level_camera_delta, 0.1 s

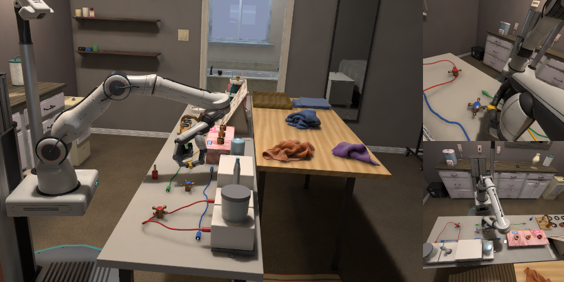R -62 601 1343, 7 94 -34, -99 1 -17, 0, tips 25 51 154, 27 80 156, 9 62 91, -14 58 81, -31 59 73. Base. Camera 672, 1 34 94, 100 -4 0

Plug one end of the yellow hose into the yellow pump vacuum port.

R502491481499482500500t502515493i502486493m500502498r500502499l500501499 B500500500
